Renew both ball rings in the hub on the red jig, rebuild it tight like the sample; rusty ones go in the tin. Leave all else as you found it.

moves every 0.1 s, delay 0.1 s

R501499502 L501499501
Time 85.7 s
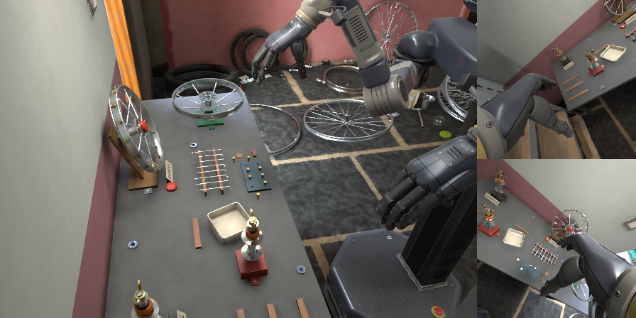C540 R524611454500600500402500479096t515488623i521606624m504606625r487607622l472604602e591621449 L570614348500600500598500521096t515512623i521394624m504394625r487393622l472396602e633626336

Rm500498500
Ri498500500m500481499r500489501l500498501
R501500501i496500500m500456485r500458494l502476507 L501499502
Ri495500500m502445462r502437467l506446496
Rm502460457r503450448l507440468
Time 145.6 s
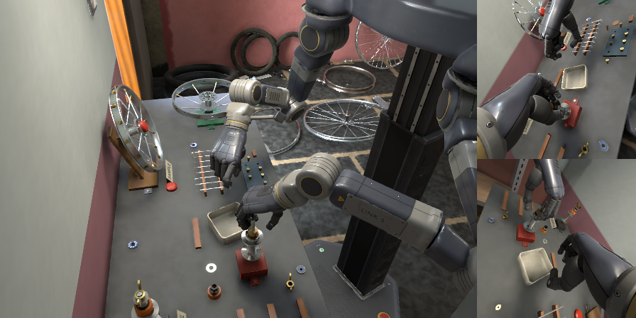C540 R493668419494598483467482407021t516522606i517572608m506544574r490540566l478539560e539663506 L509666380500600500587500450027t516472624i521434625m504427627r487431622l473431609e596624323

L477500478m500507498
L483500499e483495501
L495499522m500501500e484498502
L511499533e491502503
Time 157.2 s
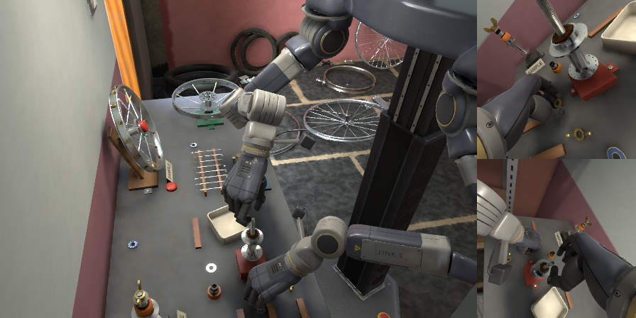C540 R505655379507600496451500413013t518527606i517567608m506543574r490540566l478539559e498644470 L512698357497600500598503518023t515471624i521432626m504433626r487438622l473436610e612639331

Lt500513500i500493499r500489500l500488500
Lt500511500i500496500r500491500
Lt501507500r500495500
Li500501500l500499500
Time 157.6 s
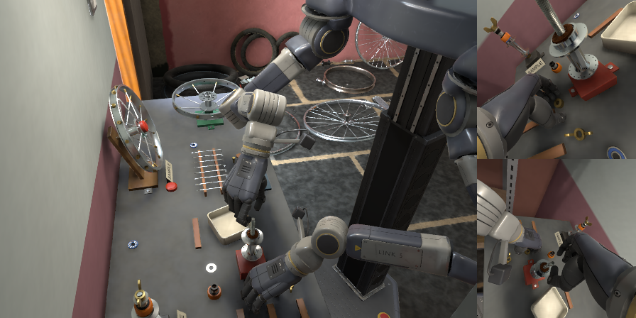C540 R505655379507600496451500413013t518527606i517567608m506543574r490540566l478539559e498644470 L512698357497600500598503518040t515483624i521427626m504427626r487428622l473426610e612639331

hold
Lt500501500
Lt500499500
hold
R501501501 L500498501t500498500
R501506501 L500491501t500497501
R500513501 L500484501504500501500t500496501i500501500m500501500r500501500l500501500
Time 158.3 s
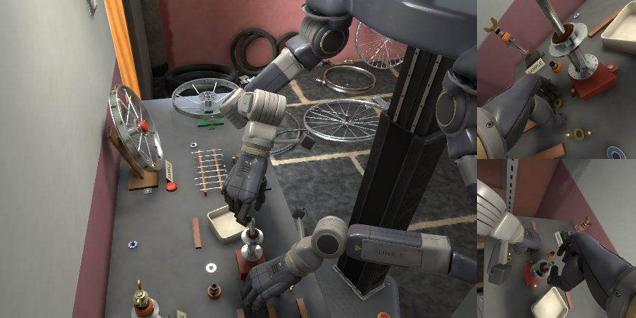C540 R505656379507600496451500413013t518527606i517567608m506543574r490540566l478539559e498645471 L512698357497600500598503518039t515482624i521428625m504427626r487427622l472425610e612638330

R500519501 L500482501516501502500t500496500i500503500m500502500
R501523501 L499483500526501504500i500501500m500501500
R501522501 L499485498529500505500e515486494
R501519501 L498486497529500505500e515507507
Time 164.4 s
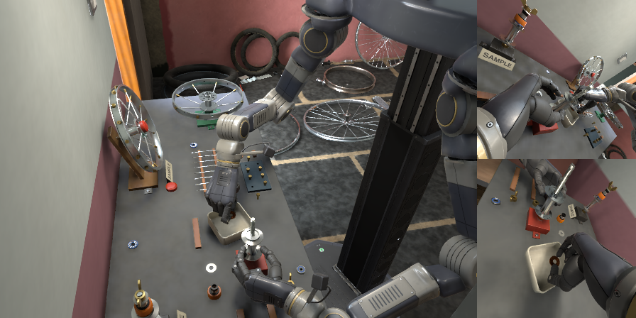C540 R491690410503600499473500404011t518529607i517564609m507545562r490543556l478542551e528661502 L506679373482512598598500518030t515476624i523430625m506430625r490460566l479461559e613657351

L499500508
L499499509
L500499508
L500499507
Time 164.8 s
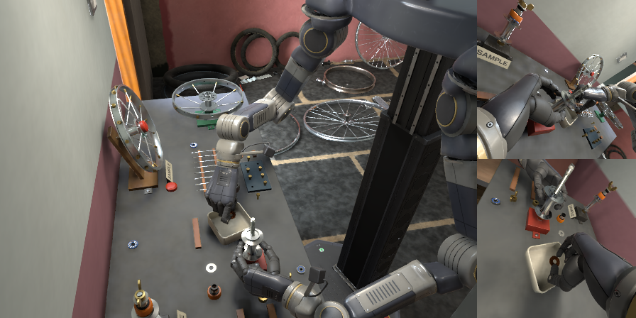C540 R491690410503600499473500404011t518529607i517564609m507545562r490543556l478542551e528661502 L505679377482512598598500518034t515478624i523429626m506428626r490460566l479461560e613658353

hold
hold
L501500501
Lt500494500i500507500m500505500
Lt500487500i500513500m500512500
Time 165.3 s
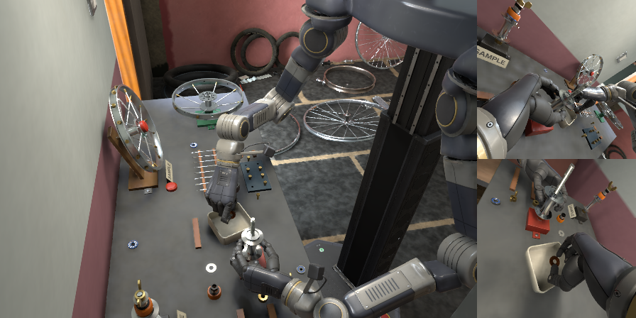C540 R491690410503600499473500404011t518529607i517564609m507545562r490543556l478542551e528661502 L505679377482512598598500518033t515477624i523429626m506428626r490460566l479461560e613658353

Li500507500m500512500
Lt500498500i500507500m500506500
Lt500495498i500505498m500502498r500500499l500500499
Lt501487496i499509497m500505497r500500497l500500498
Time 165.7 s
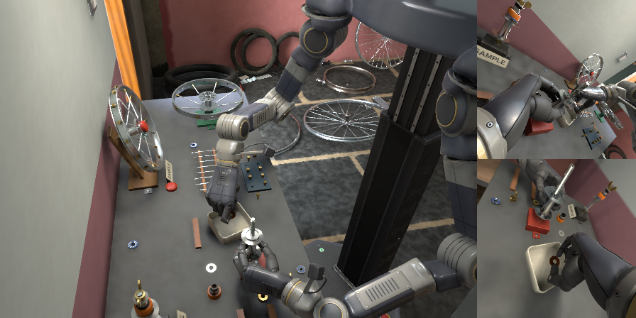C540 R491690410503600499473500404011t518529607i517564609m507545562r490543556l478542551e528661502 L505679377482512598598500518018t515472625i524439626m506438626r490460566l479461560e613658353

Lt502478493i498510496m500508496l501500497
Lt502477492r500500497
Li498511496m499509496r500500497l501499497
Lr500500497
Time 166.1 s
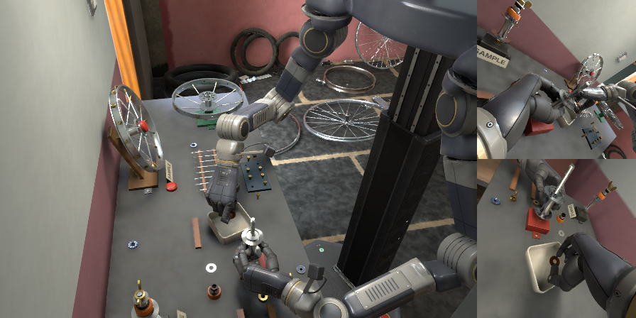C540 R491690410503600499473500404011t518529607i517564609m507545562r490543556l478542551e528661502 L505679377482512598598500518016t515469624i524439626m507438625r490460563l479461557e613658353

Lt502479493r500500497l500500498
Lr500500497l500500498
hold
Lr500499497l500499498
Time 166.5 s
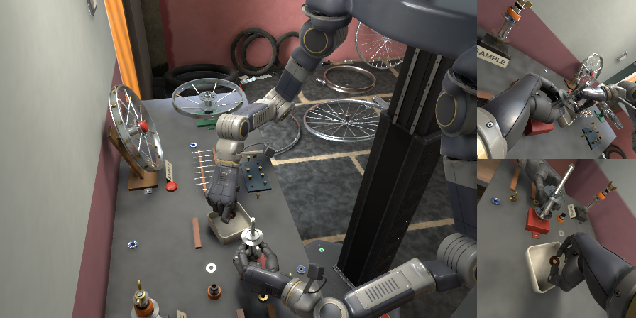C540 R491690410503600499473500404011t518529607i517564609m507545562r490543556l478542551e528661502 L505679377482512598598500518015t515469624i524439626m506438625r491460559l479460554e613658353

hold
Rt500508497i502492496
Lm500508497r499499499l500499499
hold
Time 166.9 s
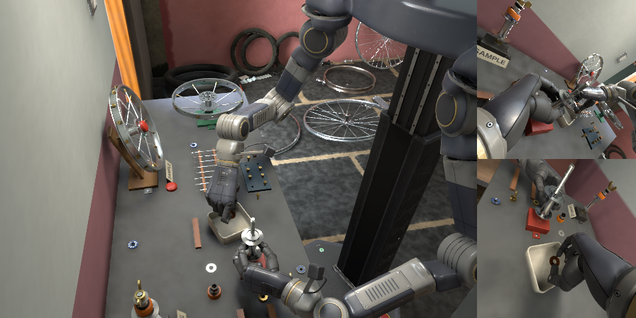C540 R491690410503600499473500404011t518529607i518564609m507545562r490543556l478542551e528661502 L505679377482512598598500518015t515469624i524439626m506438625r490459557l478459552e613658353

hold
R502507502500501500500 L501495501r500499499l500499499
R503515502500502500500 L501490501e502496495
R502519502 L501484500e503495493
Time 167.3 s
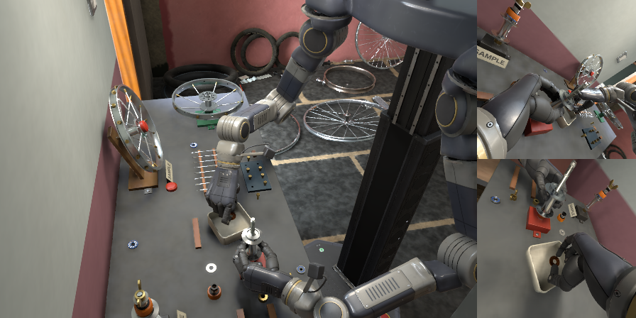C540 R492694411503600499472500404011t518529607i518564609m507545562r490543556l478542551e531662502 L505677377482512598598500518015t514469624i524439625m506438625r490458556l478458551e614658352

R502518501 L501478500e504495493
R501515501 L500471501t504480494i499510497r500499500e505494492
R500510501t500505498i500494497 L500467501e505493490
R501505501t500502499i500498499 L501466500e504492489
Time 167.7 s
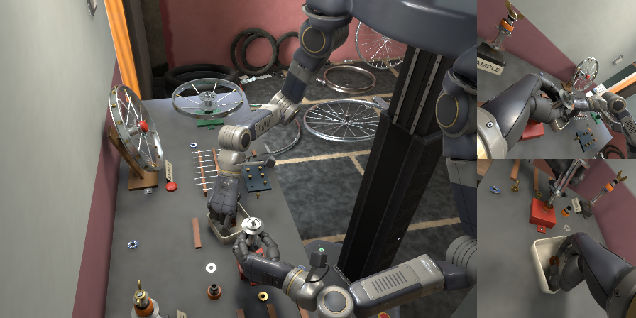C540 R492700411503600499472500404011t518529607i518564609m507545562r490543556l478542551e535663502 L505666377482513598598500518016t515470625i524439626m506438625r490457556l478458551e616655349

Rt500499500i500501500 L501466501e503491488
Rt500498500i501502500 L501466501e502490488
Rt500496500i500504500 L501466500e501490487
Rt499495500i499506500m500499504r500498504l500499503 L501466499e501489487
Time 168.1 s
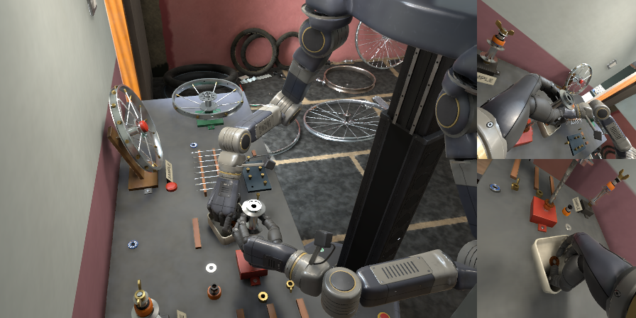C540 R492701411503600499471500404014t518527607i518566609m507545562r490543556l478542551e535664502 L505651377482513598598500518016t515470625i524439626m506438625r490457556l478458551e617651343

R501498501t499497500i499504499m500498507r500499503 L500469495500498500500e501489488
R500492501m500498507r500498507l501498506 L498481480500493500500e504493493
R500486501m500499507r500500504l500499504 L496493465501488500500e506498499
R501483500r500500504l500500503 L495498459501487501500e506499501
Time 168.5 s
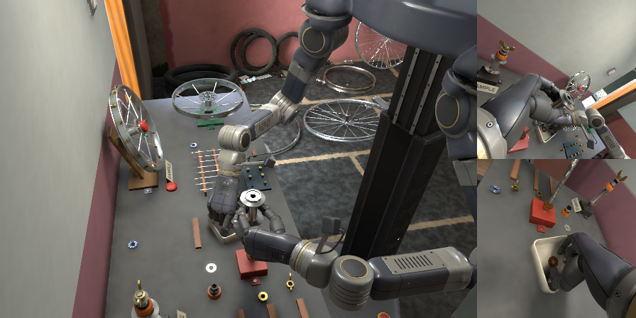C540 R492698411503600499471500404018t517524607i517570608m507543571r490541562l478539556e534663502 L504643369473512595596500527016t515470625i524439626m506438625r490457556l478458551e619648340

R502484500m500501503r500500502l500500502 L495499461500487501500
R501490501r500500502 L496499469500490500500
Rm500500501 L497500479500493500500
Rr500499501l501500501 L499499491500496500500
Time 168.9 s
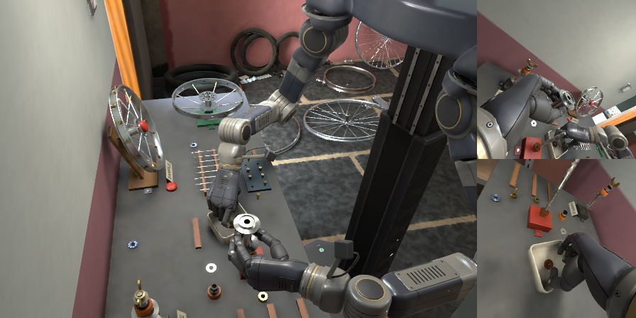C540 R492693411503600499472500404018t517524607i517570608m507544574r490541564l478539558e532663502 L501643354459512590591500542016t515470625i524439626m506438625r490457556l478458551e621647341

Rr500499501 L501499498
Rl501500501 L501499501
Rr500500501
R500498500t500498500i499502500
R501492498500501499500
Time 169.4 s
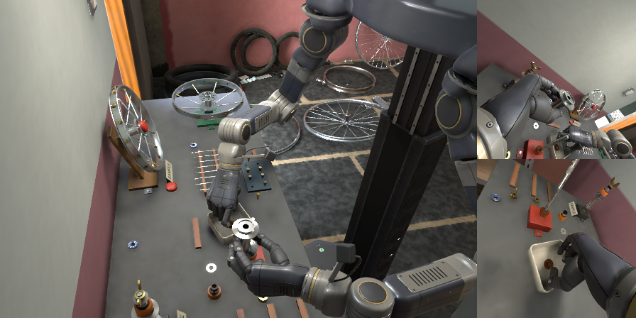C540 R492693411503600499471500404019t517523607i517571608m507543574r490541566l479539559e532662502 L501643353457512590590500543016t515470625i524439626m506438625r490457556l478458551e621648341

R501486494499502497500 Lt504479493
R503486480497505491500
R504489465494509485500
R506496453492512481500e474494476
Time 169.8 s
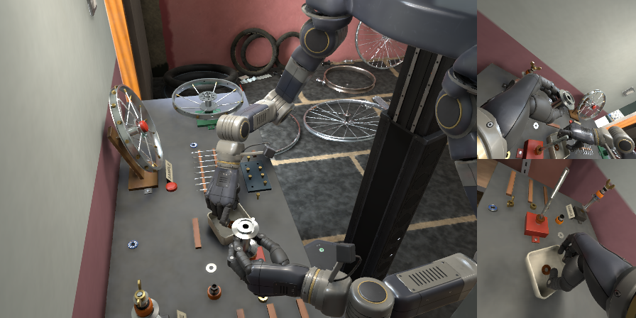C540 R493688404513599495466500406021t517522607i517572608m507543574r490541566l479539559e523661497 L501642354457512590590500543016t515470625i524439626m506438625r490457556l478458551e621648341

R508503449491513480500e480496475
R514505457492510485500e491500479
R521504470494506491500
R524502481
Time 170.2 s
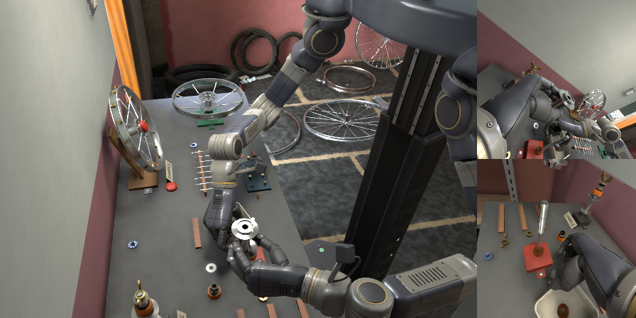C540 R500689382536591480451500413021t517522607i517572608m507543574r490541566l479539559e518660488 L501643353457512590590500543016t515470625i524439626m506438625r490457556l478458551e621648341

R522502487
R514505494
R505508499t501505500i501496500
R500506501t501512500i502488500
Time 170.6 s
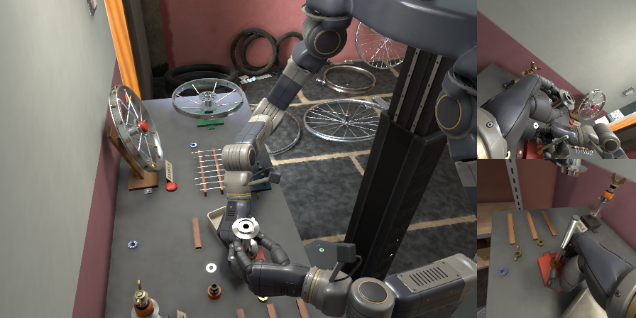C540 R506691378536591479451500413021t517522607i517572608m507543574r490541566l479539559e521662486 L501643353457512590590500543016t515470625i524439626m506438625r490457556l478458551e621648341

Ri502488500
Rt500506500i500495500
Rt500497498i500498498
Rt500500497i501495496m500500498r500500498l500500498
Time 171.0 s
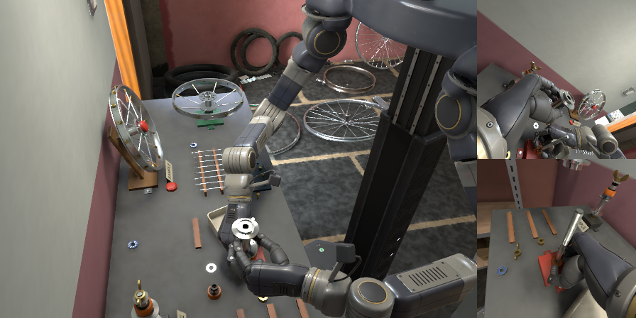C540 R506692378536591479451500413011t517528608i517565609m507543574r490541566l479539559e521662486 L501643353457512590590500543016t515470625i524439626m506438625r490457556l478458551e621648341

Rt500505496i501491495m500500497r500500497
Rt500507497m500500497l501500497
Rt501509497i502491497m500500497r500500497
R501496502m500500497r500500497l501501498
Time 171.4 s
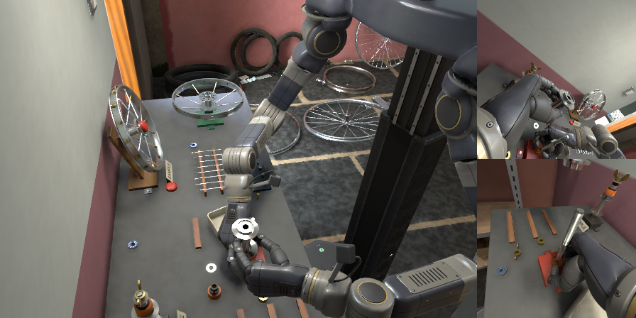C540 R506692378536591479451500413010t517528606i518563607m507543571r490541563l479539557e521662486 L501643353457512590590500543016t515470625i524439626m506438625r490457556l478458551e621648341

R501493501m500500497l500500498
R500487501i501490496m500500497r500500497l500500498
R500482501
R501476501m500500497r500501497l500501498
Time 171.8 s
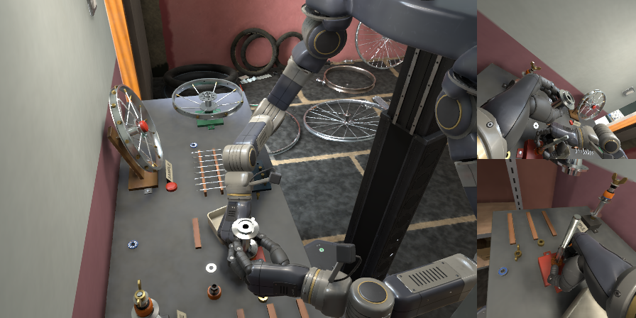C540 R506687379536591479451500413010t518529607i518564608m507543567r490540560l479540554e519661486 L501643353457512590590500543016t515470625i524439626m506438625r490457556l478458551e621648341

R501472501 Lt505479493m499507498
R501471501e483490497
R501471501m500501498r500501498l500501498
R501471501500500499500
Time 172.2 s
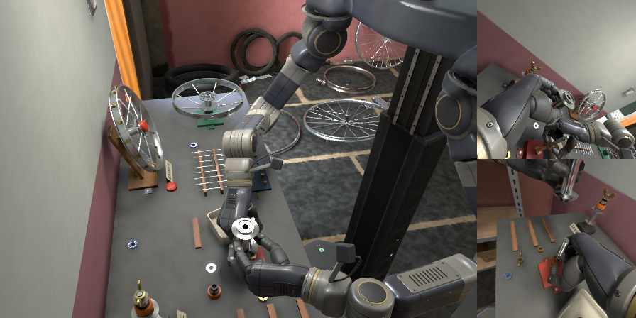C540 R506675378536591479451500413010t518529607i518564608m507544564r490541557l478541552e513657484 L501643353457512590590500543016t516470625i524439626m506438626r490457556l478458551e621648341

R500471501
R500470501
R501470501
R501471501
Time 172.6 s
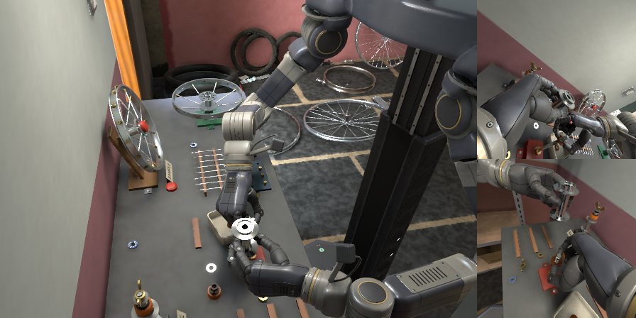C540 R506662378537591479451500413010t518529607i518564608m507544563r490542556l478542551e507653481 L501643353457512590590500543016t516470625i524439626m506438626r490457556l478458551e621648341

R501472501
R500475501
R501481501e488489496 Lt503479492i497511496m500507497
R501490501
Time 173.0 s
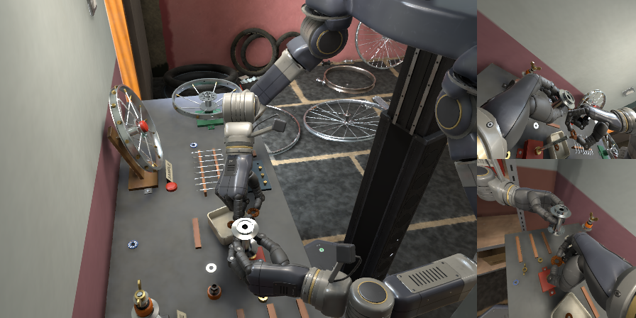C540 R506652378537591479451500413010t518529607i518564608m507544563r490542556l478542551e501648478 L501643353457512590590500543016t516470625i524439626m506438626r490457556l478458551e621648341

hold
R500499502
hold
Lt502480493
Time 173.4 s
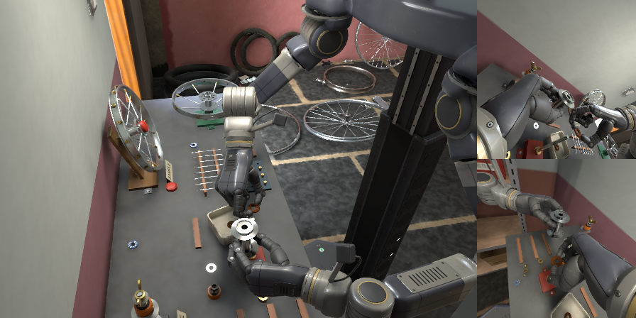C540 R506651379537591479451500413010t518529607i518564608m507544563r490542556l478542551e500647478 L501643353457512590590500543015t516469624i523439626m506438625r490457556l478458551e621648341

hold
R499501504500499501500
R497505511501498502500
R493510521502496504500
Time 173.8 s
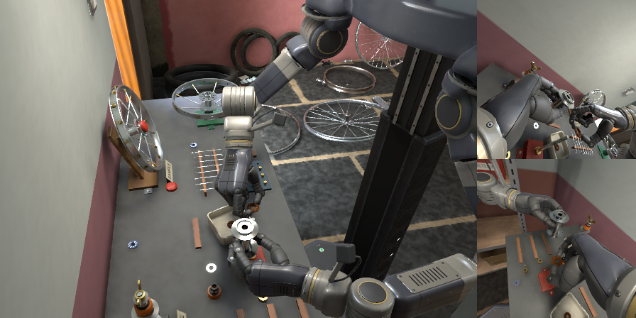C540 R505651380536591480451500413010t518529607i518564608m507544563r490542556l478542551e501648480 L501643353457512590590500543015t515469624i523439626m506438625r490457556l478458551e621648341

R489516531503494507500t499507496i502489495m500501499r499501499
R486523538504492508500
R485530543504491509500e520512533
R485536542504491509500
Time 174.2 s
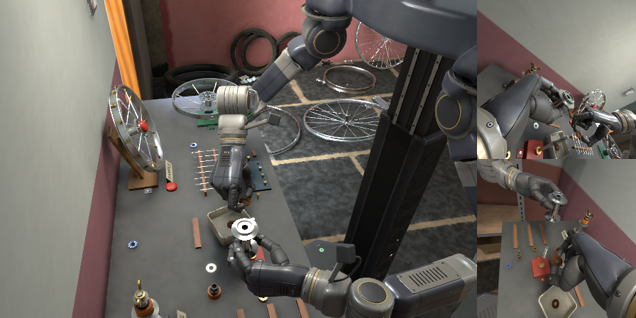C540 R498662396527596489462500408011t517529607i518563608m507545562r489543556l478542551e508653492 L501643353457512590590500543015t515469624i523439626m506438625r490457556l478458551e621648341

R486542538504492509500
R489545531503494507500
R493545521502496505500
R497538511501497503500
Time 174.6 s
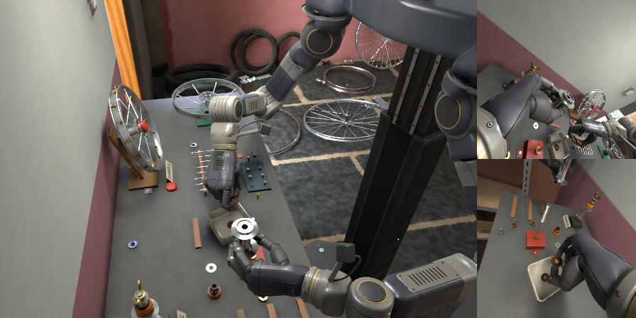C540 R493679409518598494470500405011t517529607i518563608m507545562r489543556l478542551e524661501 L501642354457512590590500543015t515469624i523439626m506438625r490457556l478458551e621648341

R499528504e515505502
R500516502
R500506501
Lt501480493
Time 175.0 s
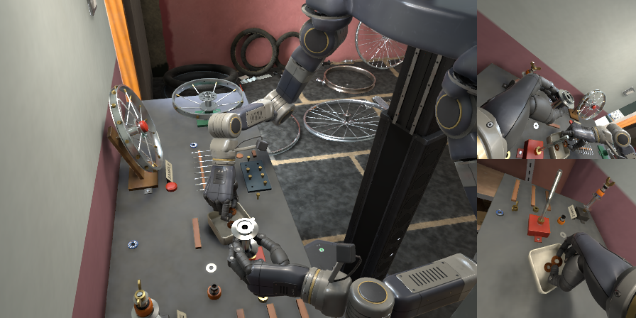C540 R492690410517598495472500404011t517529607i518563608m507545562r489543556l478542551e529662501 L501643353457512590590500543015t515469624i523439626m506438625r490457556l478458551e621648341

R501499501
hold
R501504501
R501512501
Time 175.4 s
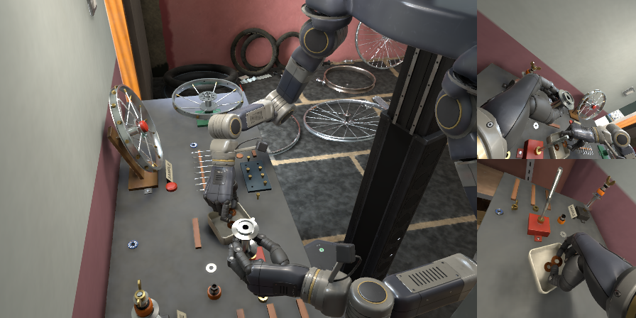C540 R492690410517598495472500404011t517529607i518563608m507545562r489543556l478542551e529662501 L501643353457512590590500543015t514469624i523439626m506438626r490457556l478458551e621648341

R501518501
R501521501
R501518501
R501513501
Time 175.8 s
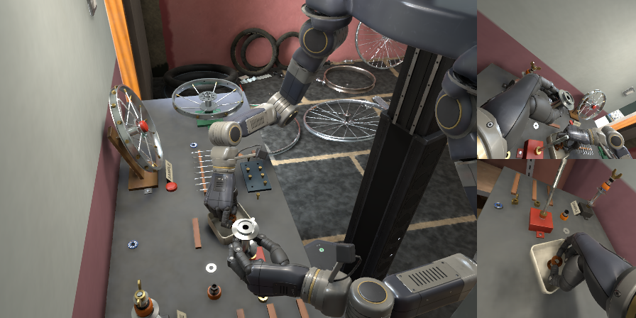C540 R493698410517598495472500404011t517529607i518563608m507545562r489543556l478542551e534664500 L501643353457512590590500543015t514469624i523439626m506438626r490457556l478458551e621648341

R500508501t500504498i501494497 Lt504480494i499510497
Rt499500500i500499500
Rt500498500i500501500
Rt500497501i500502500
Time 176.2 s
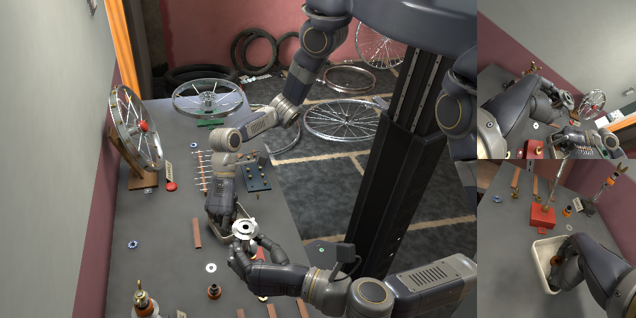C540 R493701410517598495471500404012t517528606i517565608m507545562r489543556l478542551e535664499 L501643353457512590590500543016t514469624i523439626m506438626r490457556l478458551e621648341

Rt500495500i500503499
Rt499495500i499505500m500499503r500499502l500499501
Rt499498500i499504500m500498507r500498506l501497503
Rm500498507r500499504l501498505
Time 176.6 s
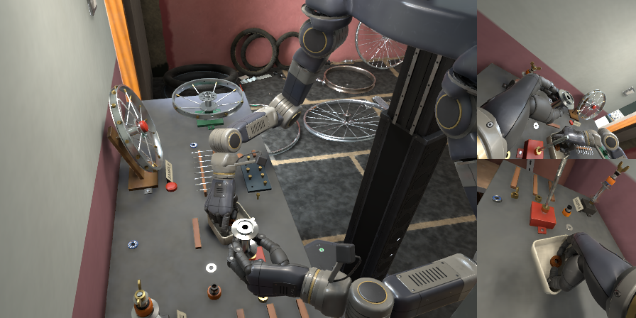C540 R492701410517598495471500404019t517523607i517569608m507545564r490542557l478541551e535664499 L501643353457512590590500543016t514469624i523439626m506438626r490457556l478458551e621648341

R501495501t500501500m500499507r500499503
R501489501m500500505r500499505
R501484501l500500502
R501482501m500501502r500500504
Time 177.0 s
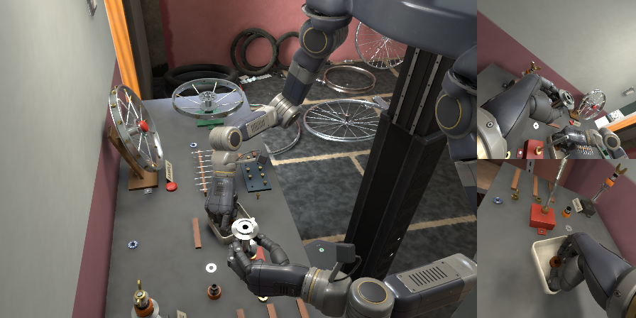C540 R493698410517598495472500404018t517524607i517570608m507543573r490540563l478539556e533664500 L501643353457512590590500543016t514469624i523439626m506438626r490457556l478458551e621648341

R501486501l500500502
hold
R500498501l501500502
hold
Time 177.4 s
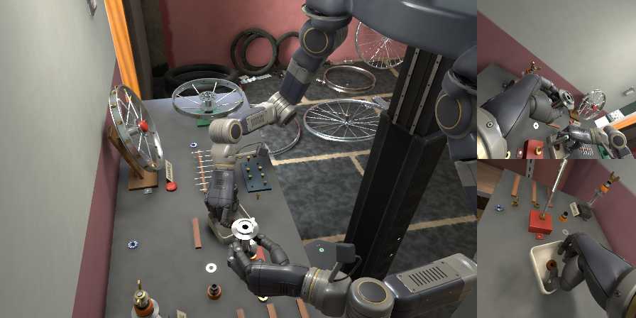C540 R493693410517598495472500404019t517524607i517570608m507544574r490540566l478539558e532663500 L501643353457512590590500543016t514469624i523439626m506438626r490457556l478458551e621648341

hold
R496494500500504500500t500498500i500502500
R490488499500510499500
R480489496499519498500e492498497
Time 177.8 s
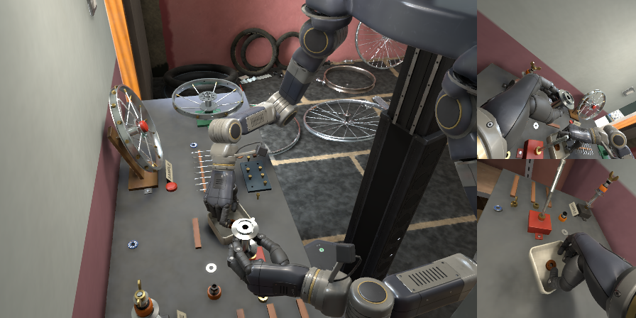C540 R490691410517598494465500406021t517522607i517572608m507544574r490540566l479539559e530663500 L501643353457512590590500543016t514469624i523439626m506438626r490457556l478458551e621648341

R471493494498528497500e494499494
R467496494497532497500e495501491
R466499494497533497500
R466501493497533498500
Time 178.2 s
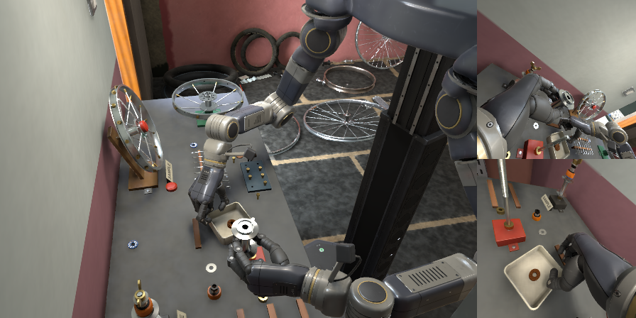C540 R476689407517597483427500431021t517522607i517572608m507544574r490540566l479539559e528663496 L501643353457512590590500543016t514469624i523439626m506438626r490457556l478458551e621648341

R467502493497533498500
R467503493496533499500
R467504494496533499500
R467505494496533499500
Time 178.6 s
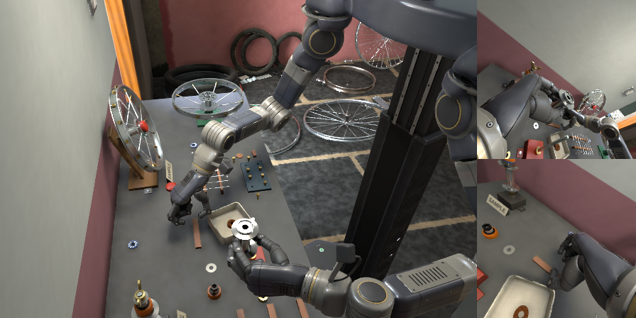C540 R463690403509596473405500468021t517522607i517572608m507544574r490540566l479539559e523662489 L501643353457512590590500543016t514469624i523439626m506438626r490457556l478458551e621648341

R467505493496533500500e479491480
R468505492496533501500e477489477
R468505493496533501500e477487472
R468506492496533501500e477484467
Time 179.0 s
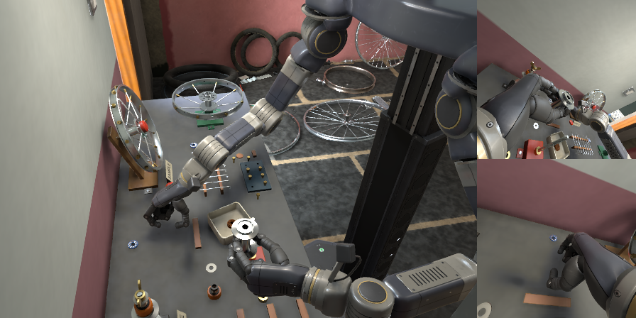C540 R446693399492594466403500523021t517522607i517572608m507544574r490540566l479539559e514658479 L501643353457512590590500543016t514469624i523439626m506438626r490457556l478458551e621648341

R468506492496533502500e477480462
R468508492496533503500
R469509492497532503500
R477509494498524502500
